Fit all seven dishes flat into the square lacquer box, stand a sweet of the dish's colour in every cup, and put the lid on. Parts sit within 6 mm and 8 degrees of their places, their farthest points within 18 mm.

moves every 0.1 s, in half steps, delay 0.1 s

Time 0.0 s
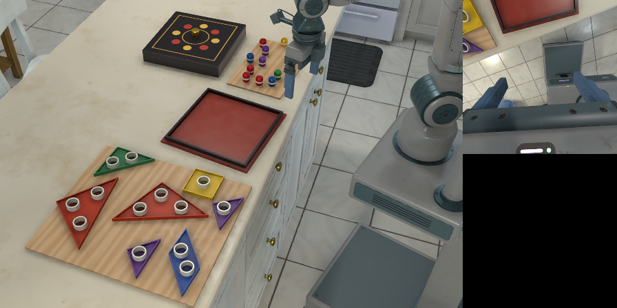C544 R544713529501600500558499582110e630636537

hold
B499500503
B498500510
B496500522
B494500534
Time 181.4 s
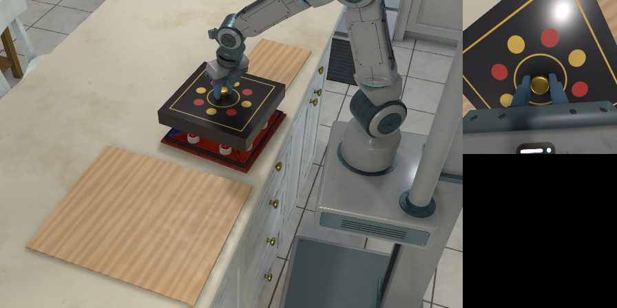C544 R495749562488598517581500559029e569639524

R502508489
hold
R500498500
hold
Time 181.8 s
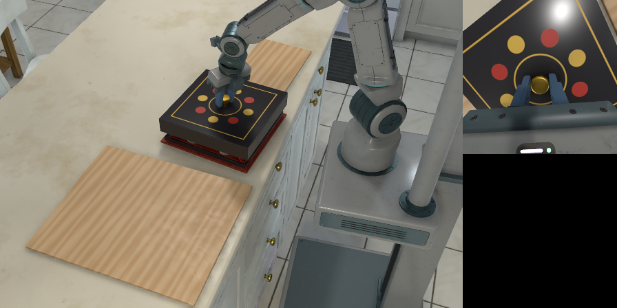C544 R496751559487598516581501559029e568639524

hold
R500504500503502499500
R502512501
R501516498503502499500
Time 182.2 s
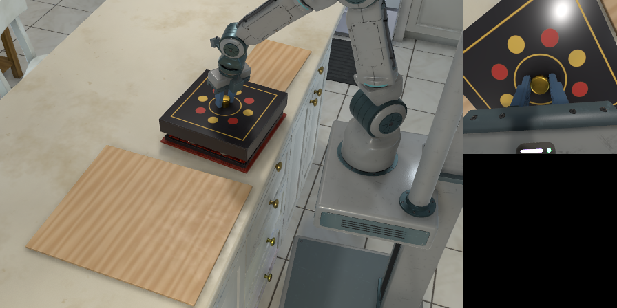C544 R496753559488598518582500558029e567639523

R501514498
R503514499502500501500
R502512501
R502510501
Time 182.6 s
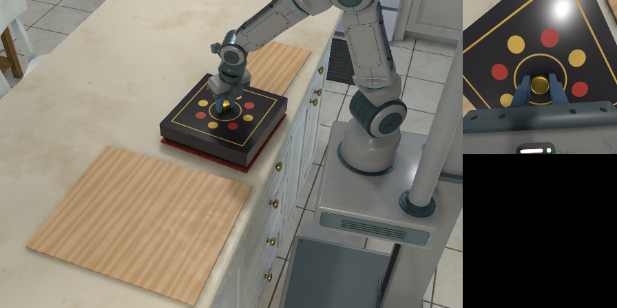C544 R496757559488597519582499558029e564641522

R500510500
R500510500
R500510500
R500508500
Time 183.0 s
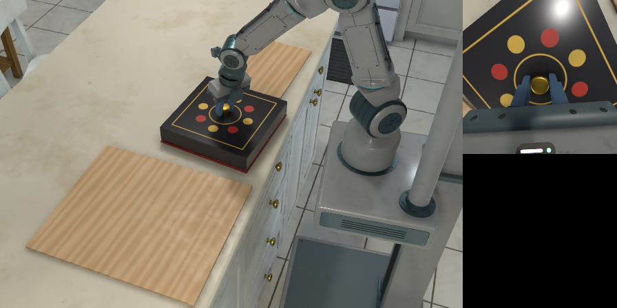C544 R496760559488597519582499558029e562641522

R501504498
hold
hold
hold
R500502500500500500521
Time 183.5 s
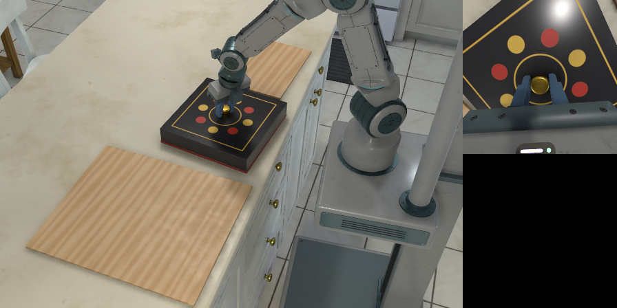C544 R496761559488597519582499558029e561642521

hold
R502500501
hold
R500498500
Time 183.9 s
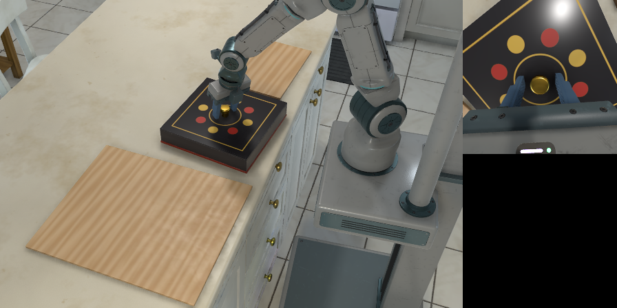C544 R496761559488597519582499558050e561642521

R500490500
R501480498
R503458499498500499500
R508438498497500498500
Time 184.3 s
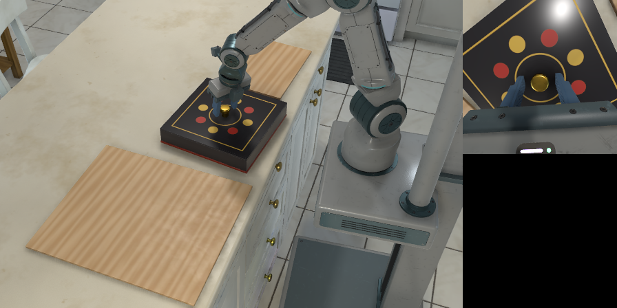C544 R496758559488597519582499558050e563641522

R517428494493500496500
R527428490488500493500
R533428487484500488500
R539432485482500487500
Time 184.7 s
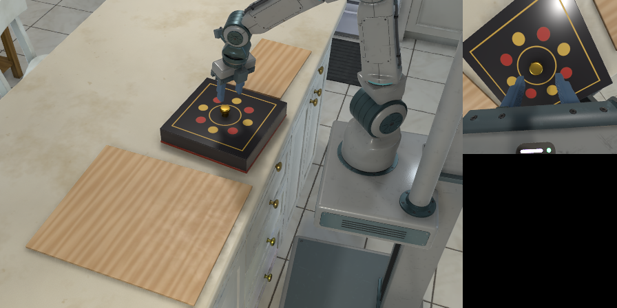C544 R501740557493599511582500558050e578637527

R539444485483500490500
R533462487486500492500
R519480490492500493500
R509494496496500495500
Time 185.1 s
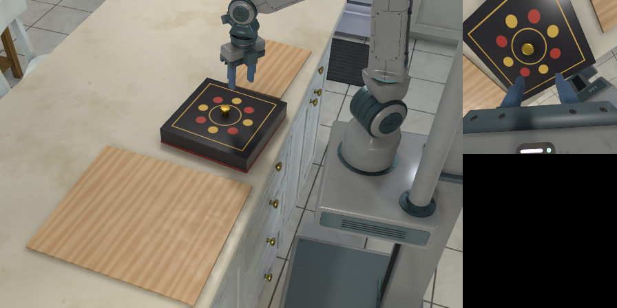C544 R508731555499600501582500557050e586636531

R504500498
hold
hold
hold
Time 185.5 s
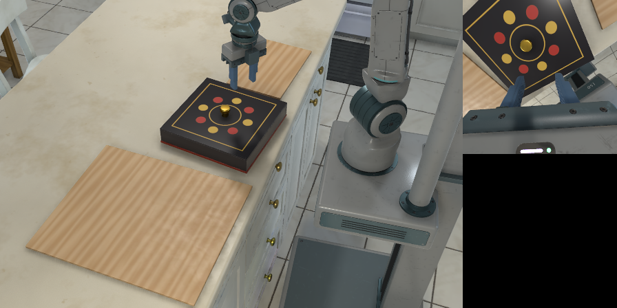C544 R509731554500600500582500557050e586636531

hold
hold
hold
hold
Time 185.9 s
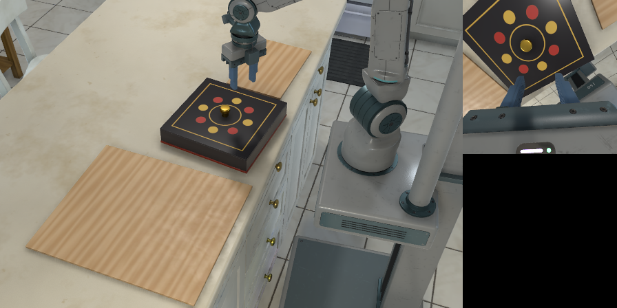C544 R508731554500600500582500557050e586636531

hold
hold
hold
hold
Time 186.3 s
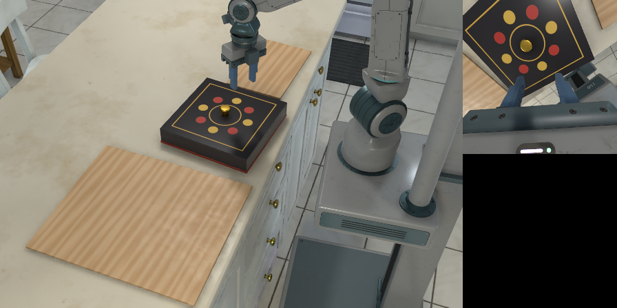C544 R508731554500600500582500557050e586636530

done
